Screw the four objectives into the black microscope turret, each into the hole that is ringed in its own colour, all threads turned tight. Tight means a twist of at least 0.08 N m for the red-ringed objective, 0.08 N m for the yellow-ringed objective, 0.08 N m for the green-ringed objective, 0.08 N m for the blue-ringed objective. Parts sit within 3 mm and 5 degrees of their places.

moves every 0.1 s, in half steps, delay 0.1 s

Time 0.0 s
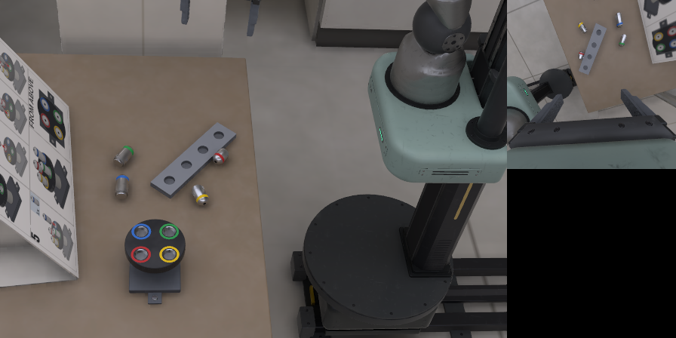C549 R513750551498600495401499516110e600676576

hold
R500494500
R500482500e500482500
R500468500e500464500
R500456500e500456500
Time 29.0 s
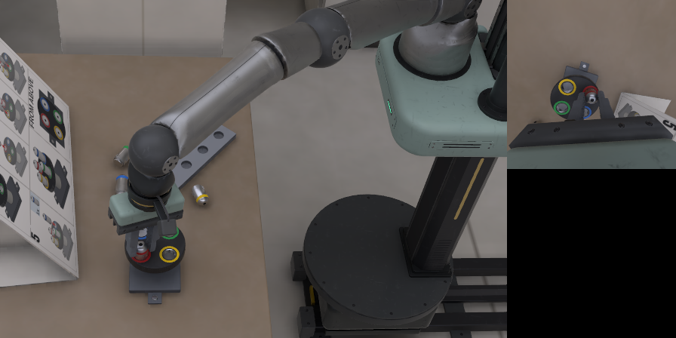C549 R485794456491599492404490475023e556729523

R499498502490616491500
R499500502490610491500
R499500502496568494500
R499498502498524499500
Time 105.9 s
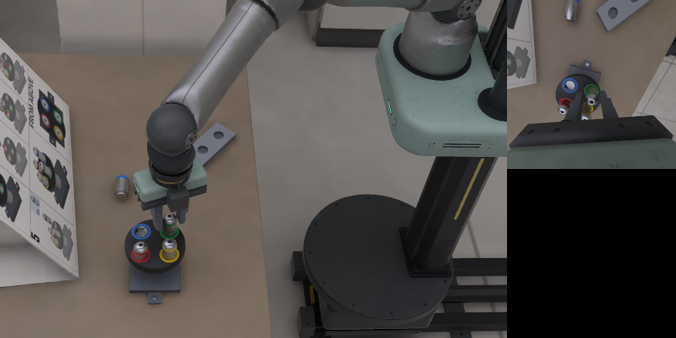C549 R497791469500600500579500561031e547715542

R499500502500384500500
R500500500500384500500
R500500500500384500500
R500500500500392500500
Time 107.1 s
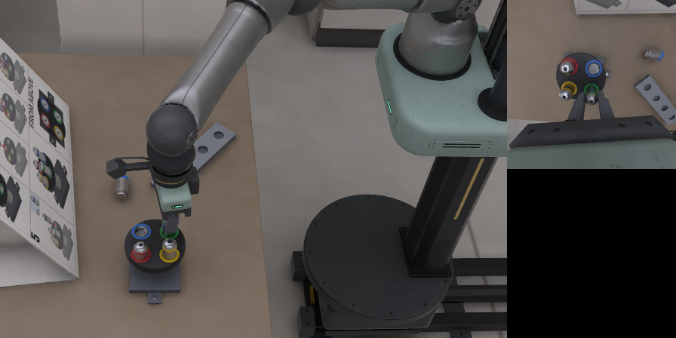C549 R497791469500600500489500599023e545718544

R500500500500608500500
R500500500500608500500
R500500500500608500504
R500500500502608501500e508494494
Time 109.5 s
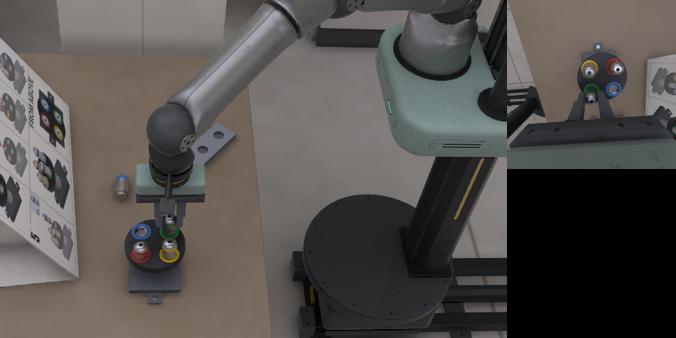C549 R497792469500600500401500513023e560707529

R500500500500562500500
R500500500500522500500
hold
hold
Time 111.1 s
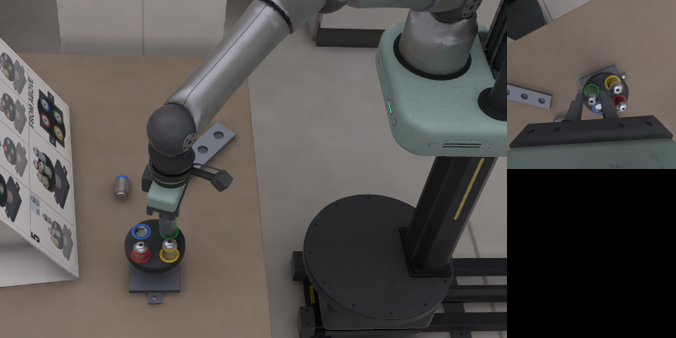C549 R497792469500600500499500400031e553710536

R499500502502384501500
R500500500502384501500
R500500500500382500500
R500500500501382498500
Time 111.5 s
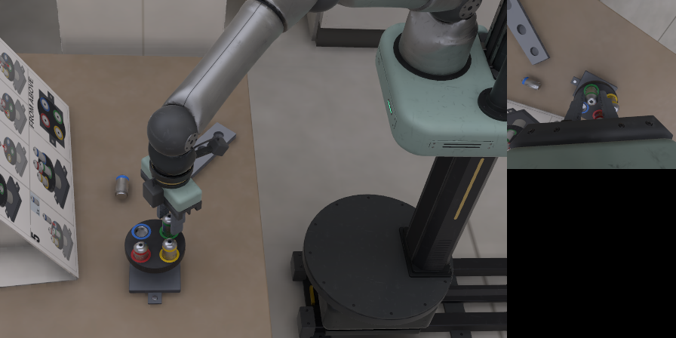C549 R497792469500600500577500436031e551712538

R500500500500384500500
R500502500500384500500
R500500500500384500500e487514515
R500500500500384500500
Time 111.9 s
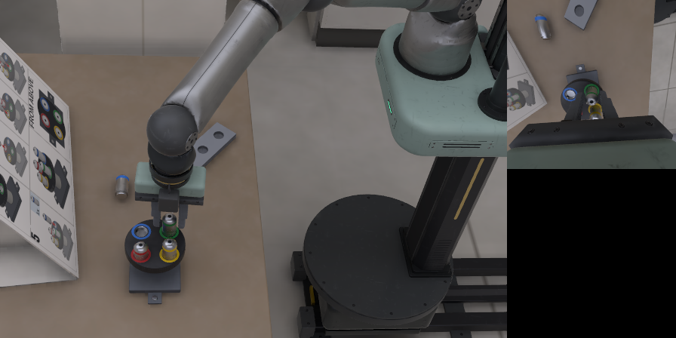C549 R497792469500600500598500520031e548714541

R500500500500384500500
R500500500500382500500
R500502500500382500500
R500500500500384500500
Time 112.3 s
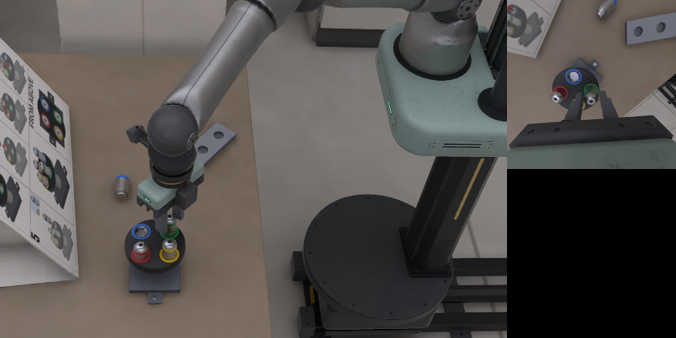C549 R496792469500600500546500589031e546717543

R500500500500384500500e490514511
R500500500500392500500
R500502500500432500500
R501500498500476500500
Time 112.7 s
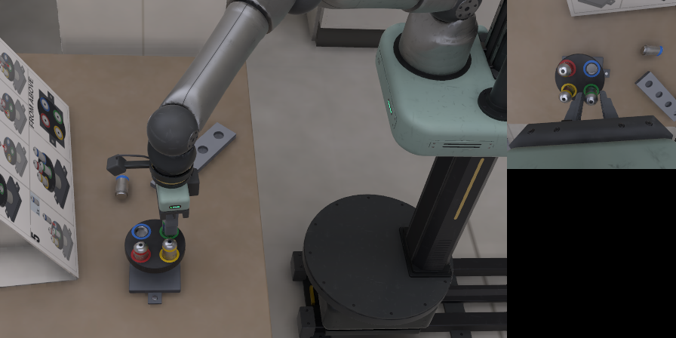C549 R496792469500600500467500594031e545719545

hold
hold
R500500500500528500484
R500500500500558500500
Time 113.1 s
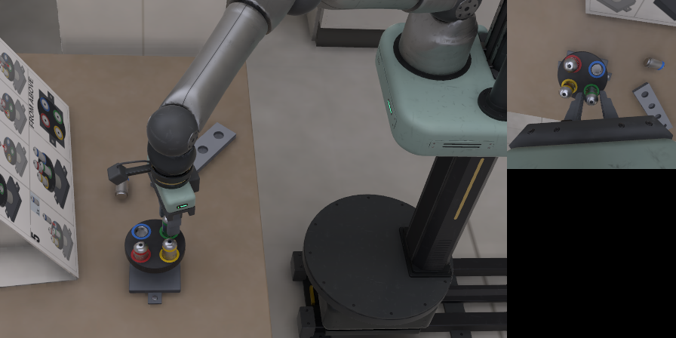C549 R497792469500600500465500594031e545719544

R500498500500586500500
R500498500500606500500e507490498
R499498502499616502500
R499498502500618500500
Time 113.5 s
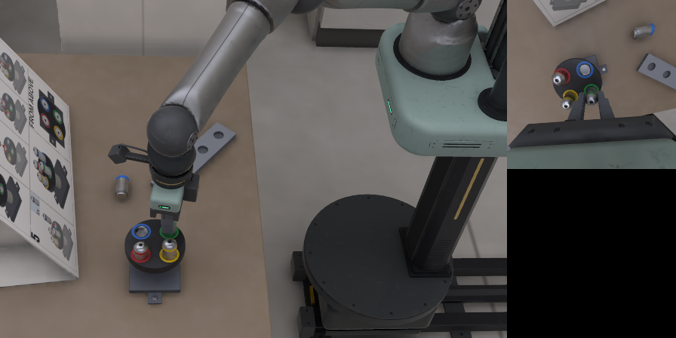C549 R497792469500600500534500594023e546717543

R499498502500618500500
R499498502500616500500
R499498502500616500500
R499498502500618500500e508490494
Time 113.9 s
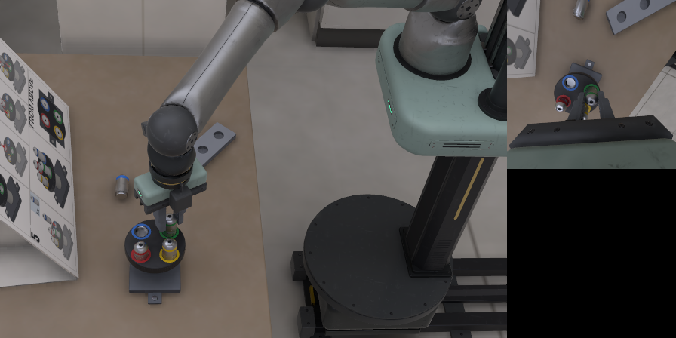C549 R497792469500600500594500533023e549714540

R499498502500618500500
R499498502502618501500
R499498502502616501500
R499498502500616500500
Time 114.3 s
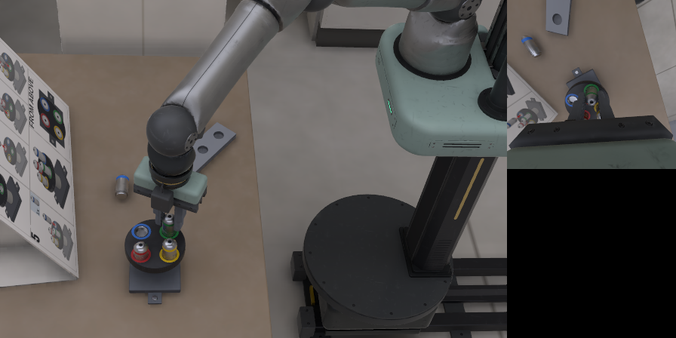C549 R497792469500600500585500447023e551712538

R499498502500616500500
R499498502502618501500e509494490
R499498502502618501500
R499498502500616500500
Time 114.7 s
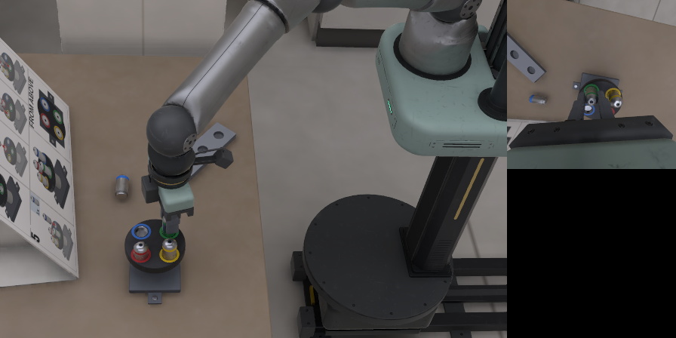C549 R497792469500600500511500401023e553710536

R499498502500616500500
R499498502500618500500
R499498502500618500500
R499498502500616500500
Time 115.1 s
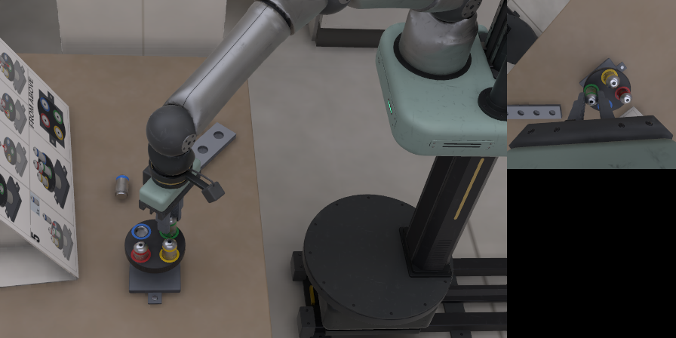C549 R497792469500600500430500429023e556708532

R499498502500616500500
R499498502500618500500e512496489
R499498502500618500500
R499498502501608498500
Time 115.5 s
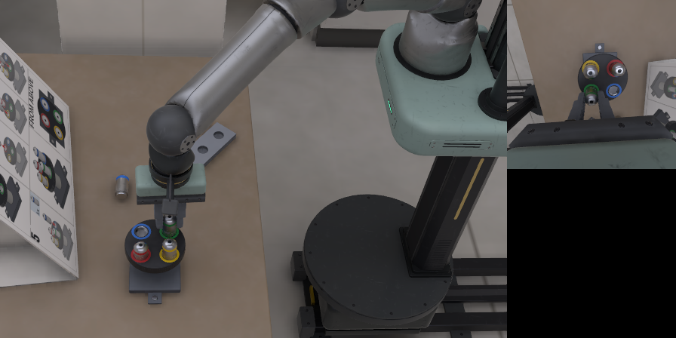C549 R497792469500600499401500510023e559707529

R499498502501568498500
hold
hold
hold
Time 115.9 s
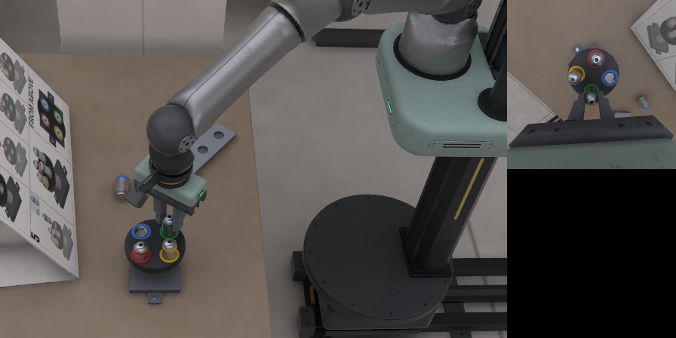C549 R497792469500600499413501549023e560707528

R499498502502472501510
R499498502502442501508
R502498501500414500500
R503500499501392498500
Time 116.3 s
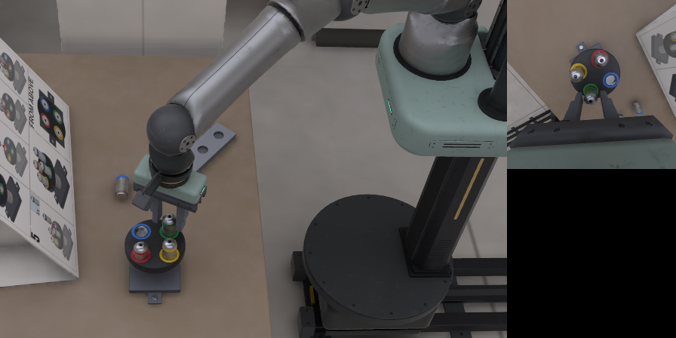C549 R496792469500600500402500522031e559707529

R500500500501384498500
R500502500500384500500
R500500500500384500500e483504520
R502500501500382500500
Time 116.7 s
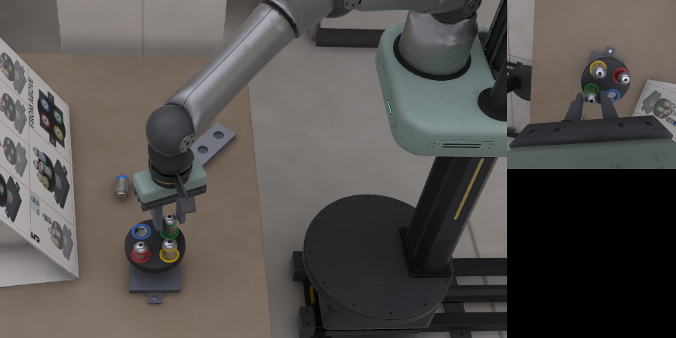C549 R497792469500600500421500439031e556708533

R499500502500384500500
R501500498500384500500
R500500500501384498500
R500502500501382498500
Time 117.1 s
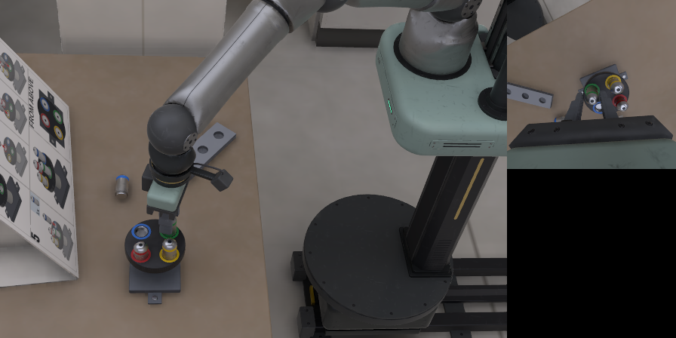C549 R497792469500600500498500400031e553710536

R500500500500382500500
R500500500500384500500e486510516
R500500500500384500500
R500500500500384500500
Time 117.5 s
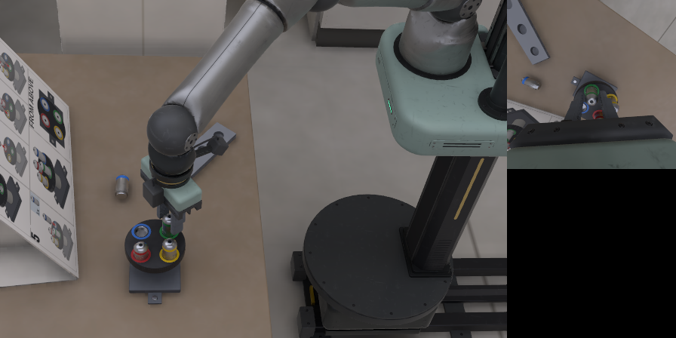C549 R497792469500600500577500436031e550712539

R500500500500384500500
R500500500500384500500
R500500500500382500500
R500500500500382500500e488514517
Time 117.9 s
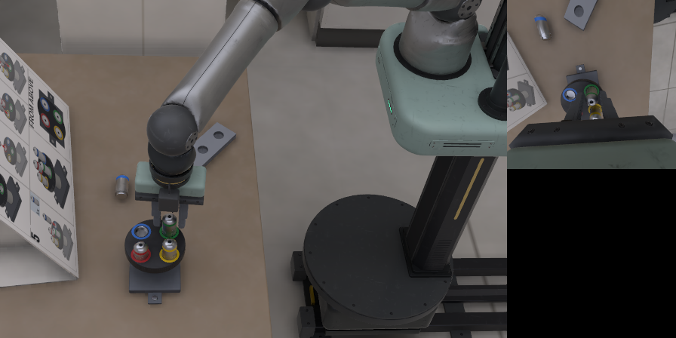C549 R496792469500600500598500520031e548714541

R500502500500384500500
R500502500500384500500
R501500498500384500500
R500500500500382500500
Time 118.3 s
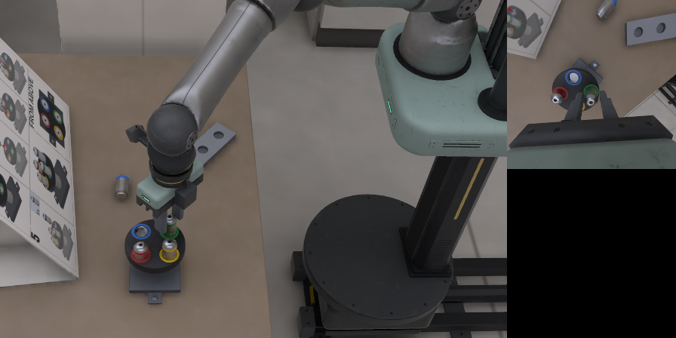C549 R497792469500600500546500589031e546717543

R500500500500382500500
R500500500500392500500e492514512
R500500500500434500500
R500500500500478500500
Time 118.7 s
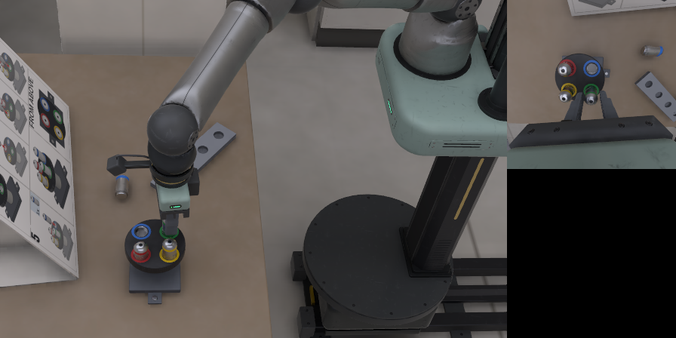C549 R497792469500600500467500594031e544719545

R500500500500496500500
hold
hold
R500500500500526500485
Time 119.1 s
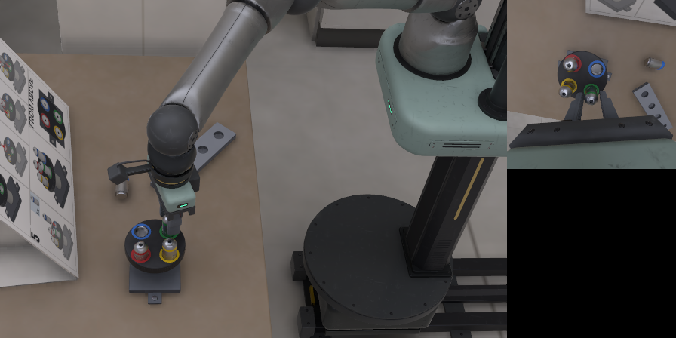C549 R497792469500600500463500593031e544719545

R500500500500554500500
R500498500500580500500
R499500502500600500500
R499500502500608500492
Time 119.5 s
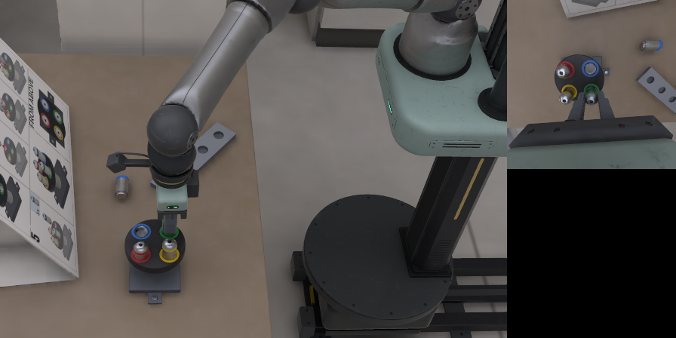C549 R497792469500600500509500600023e546717544

R499500502500608500500e504492493
R499500502500608500500
R499500502500608500500
R499500502502608501500
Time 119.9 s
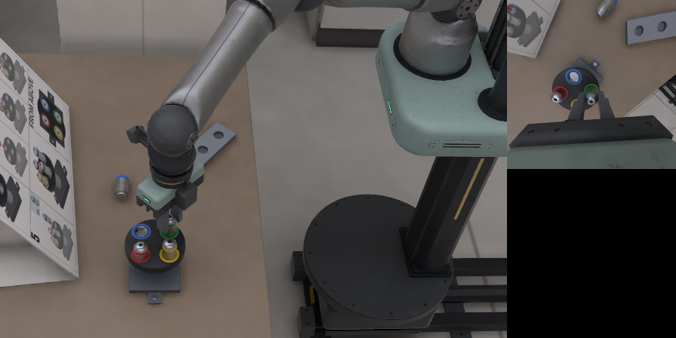C549 R497792469500600500579500561023e547715542

R499500502502608501500
R499500502500608500500
R499500502500608500500e507494492
R499500502500608500500
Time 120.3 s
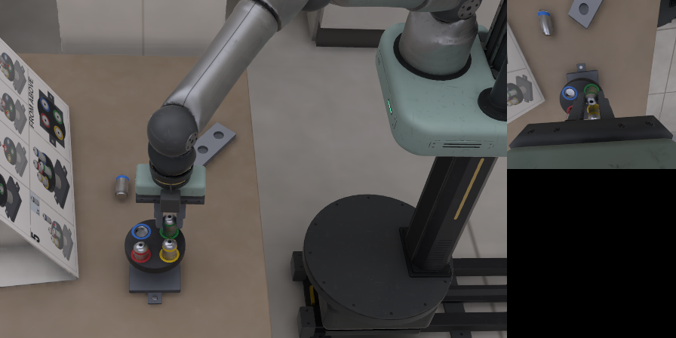C549 R496792469500600500599500483023e550713540

R499500502501610498500
R499500502501610498500
R499500502500608500500
R499500502500608500500
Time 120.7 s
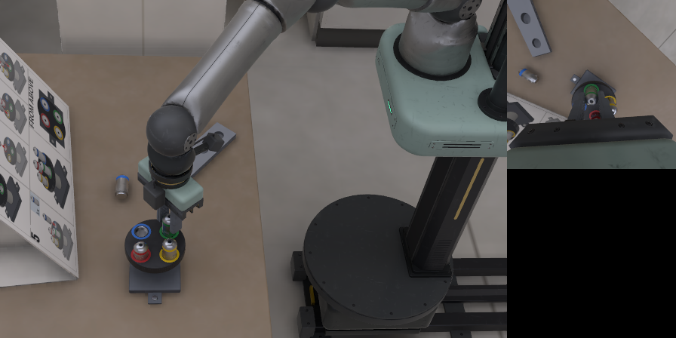C549 R496792469500600500554500416023e552711537

R499500502500608500500e507494492
R499500502500608500500
R499500502500608500500
R499500502500608500500
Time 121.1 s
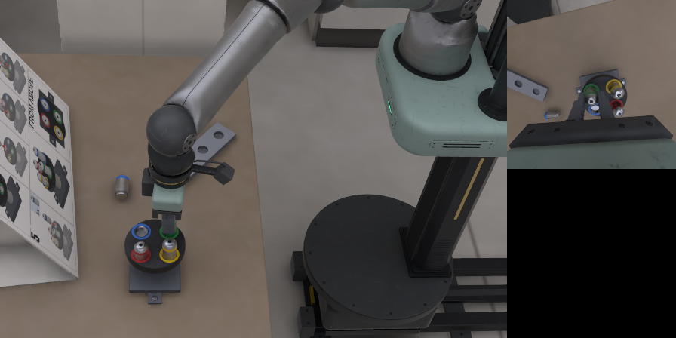C549 R496792469500600500475500403023e554709534

R500500500500608500500
R500500500500610500500
R500500500500608500500
R500500500500608500500
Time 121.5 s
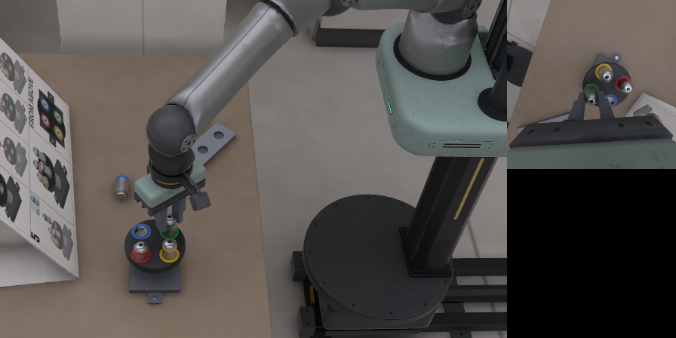C549 R496792469500600500412500453023e557708531

R500500500500608500500e509496490
R500500500500608500500
R500500500500600500500
R500500500500562500500
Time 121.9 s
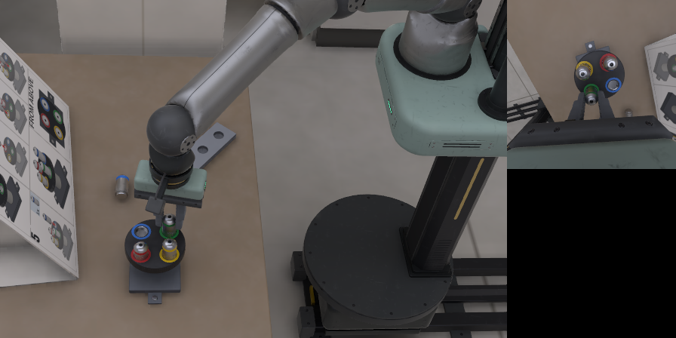C549 R497792469500600500405500533023e560707528

R500500500500522500500
hold
hold
R499500502500472500510
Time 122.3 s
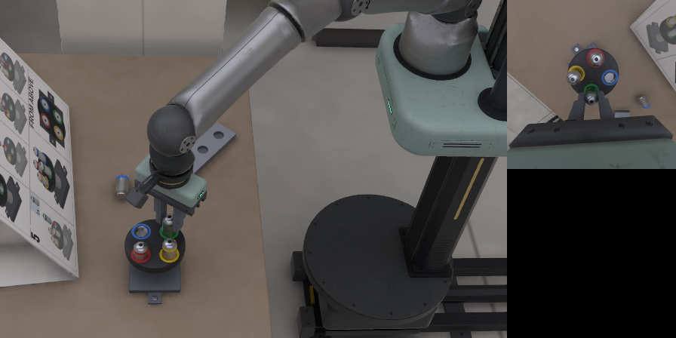C549 R497792469500600500413500549023e560707528

R499500502500442500508
R500500500500414500500
R501500498500394500500
R500500500500384500500
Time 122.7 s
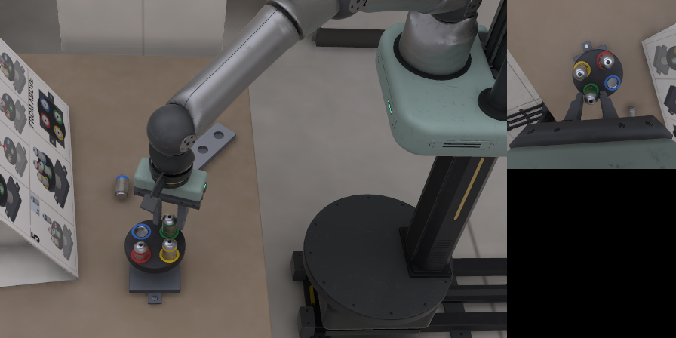C549 R497792469500600500400500501031e558707530

R500500500500382500500
R500500500500384500500
R500500500501384498500e481512519
R500500500501382498500
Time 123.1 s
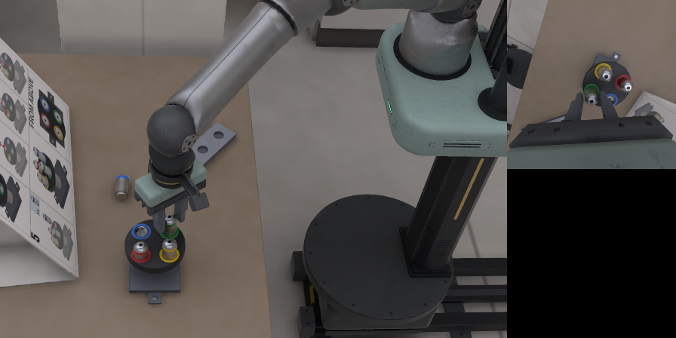C549 R497792469500600500436500423031e555709534

R500500500500382500500
R500500500500384500500
R500500500500384500500
R500502500500384500500
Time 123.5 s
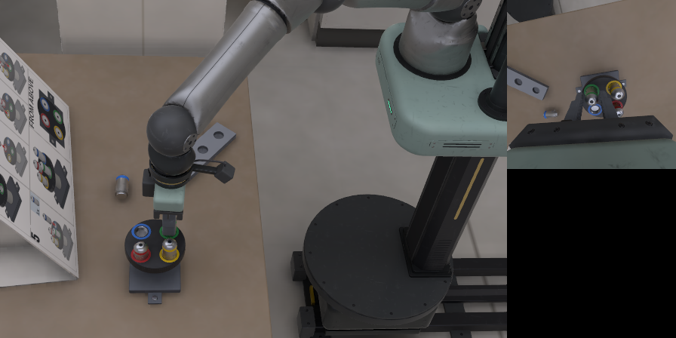C549 R496792469500600500520500402031e552711536

R500500500500384500500
R499500502500382500500
R500500500500382500500e484514516
R500500500500384500500
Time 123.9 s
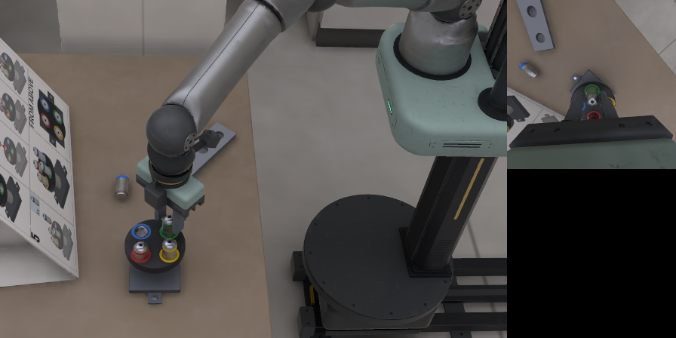C549 R496792469500600500589500455031e550713539

R498500499500384500500
R500500500500384500500
R500500500500384500500
R500500500500384500500
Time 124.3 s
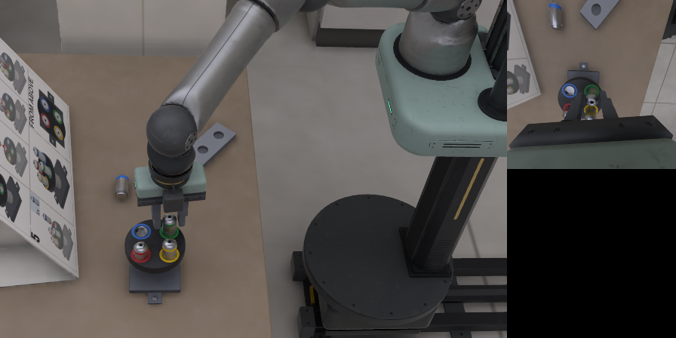C549 R496792469500600500591500540031e547715542

R500500500500382500500
R500502500500382500500e487516513
R500502500500384500500
R500500500500384500500
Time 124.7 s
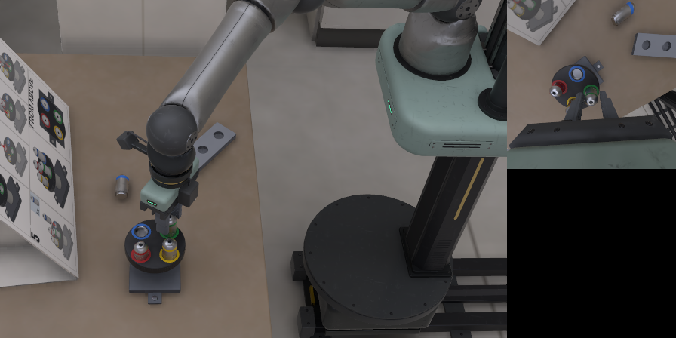C549 R496792469500600500525500597031e545718544

R501500498500392500500
R501500498500432500500
R500500500
hold
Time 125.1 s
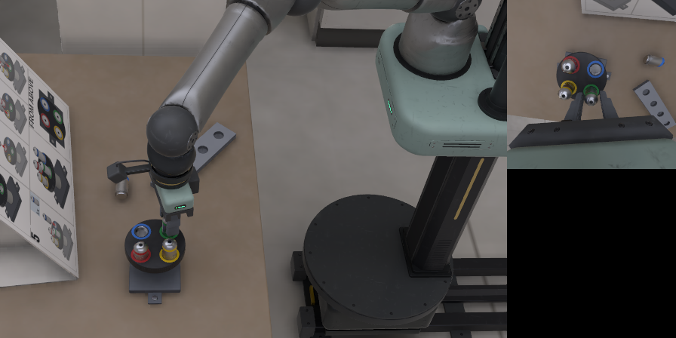C549 R496792469500600500463500593031e544719544

R500500500500500500500
hold
hold
R500500500498528499484
R500500500498558499500
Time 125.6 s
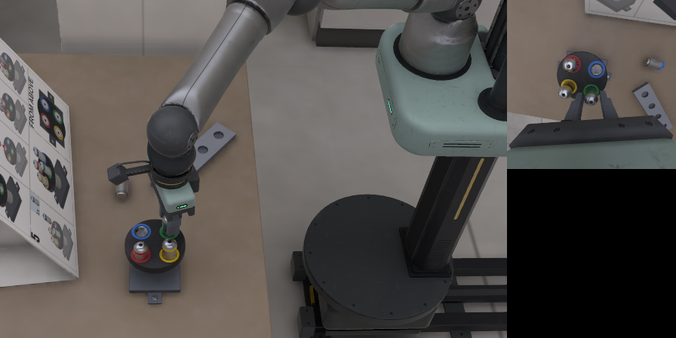C549 R496792469500600500466500594029e545719544

R499498502500586500500
R499498502500606500500e505490497
R499498502500616500500
R499498502500618500490
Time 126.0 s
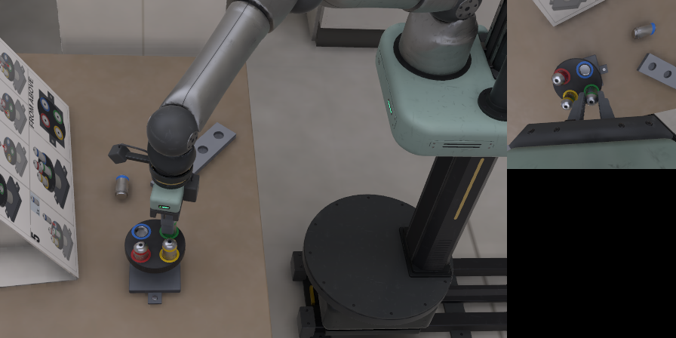C549 R496792469500600499534501594023e546717543

R499498502500616500500
R499498502500616500500
R499498502500618500500e509490492
R499498502500618500500
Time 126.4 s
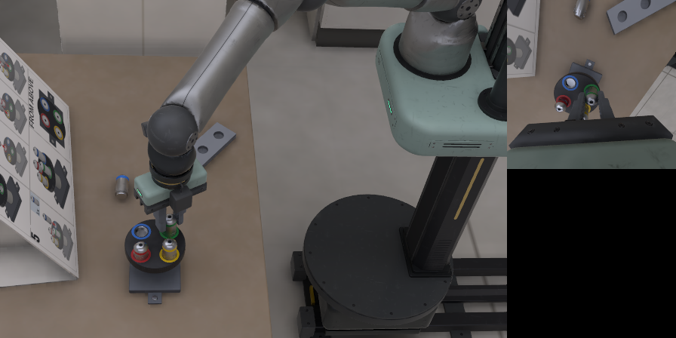C549 R496792469500600500595500533023e548714541

R499498502500616500500
R499498502502616501500
R499498502500618500500
R499498502500616500500e509492490
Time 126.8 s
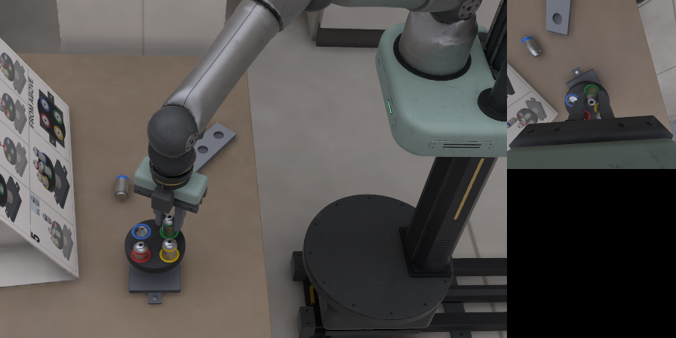C549 R497792469500600500585500447023e551711538

R499498502500616500500
R499498502500618500500
R499498502500618500500
R499498502500618500500
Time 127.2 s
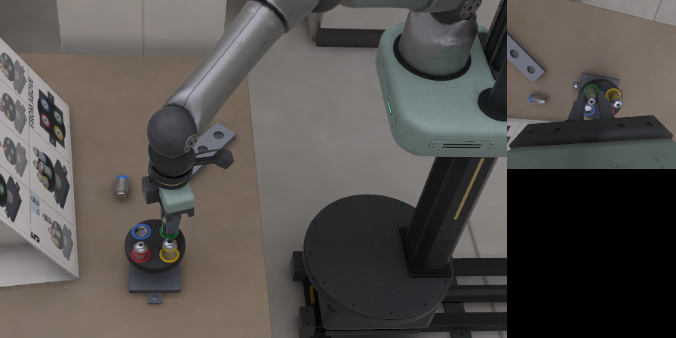C549 R497792469500600500513500401024e553710535

R499498502503618499500
R499498502502620501500e510496489
R499498502500620500500
R499500502500620500500
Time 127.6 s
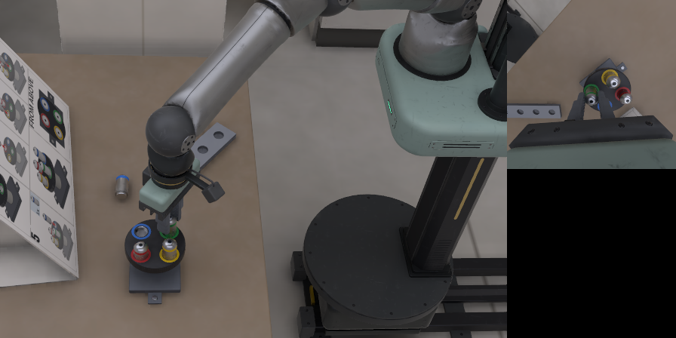C549 R496792469500600500431500428023e556709533

R502500501502620501500
R503500499503618499500
R501500498500618500500
R500500500500610500500
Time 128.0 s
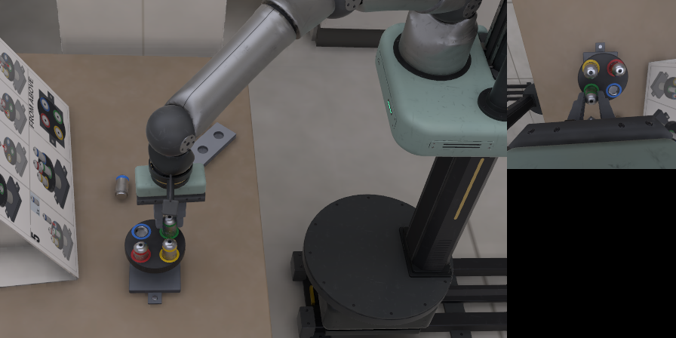C549 R497792469500600500400500508024e559708529

R500500500501570498500
R500500500500526500500
hold
hold
